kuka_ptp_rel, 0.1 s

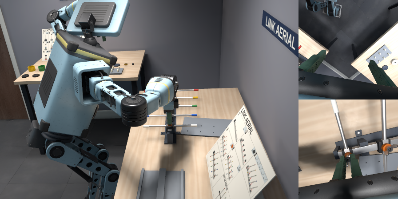R joints 114 87 -87 130 88 -87 73, 363 -397 870, 0 1 -100, 51 86 0, 13. L joints 43 116 25 126 135 -103 44, 290 356 1136, 0 0 -100, 0 100 0, 110. Torso joints 365. Base. Camera -213 -1485 1628, 36 81 -46, 90 -43 -7

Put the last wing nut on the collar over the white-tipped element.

R: PTP_REL {A1 -0.48, A2 0.02, A3 0.27, A4 -0.01, A5 -0.22, A6 0.20, A7 6.09}
R: GRIP(0.3)
L: PTP_REL {A1 -0.07, A2 0.07, A3 0.03, A4 -0.02, A5 0.01, A6 0.05, A7 -0.01}
